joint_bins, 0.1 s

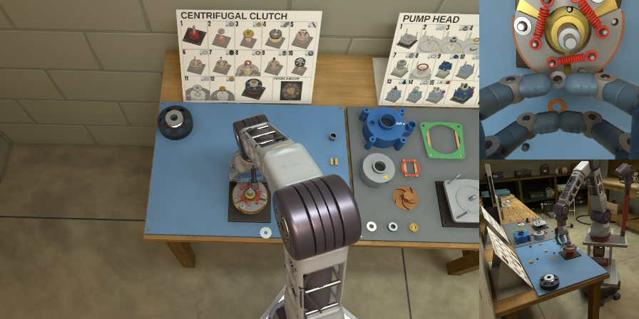R joints 33 15 123 -1 42 -79, 659 -235 88, -1 -1 -100, 69 72 -1, 10, tips 18 -13 131, 18 13 130, -18 6 129, -18 -6 129. Torso joints 346. Base. Camera 400 123 1199, 26 -31 -92, -77 -64 0

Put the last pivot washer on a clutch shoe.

125 131 127 127 127 127 0 128 128 128 128 128 128 128 128 128 128 128 128 128 128 128 128
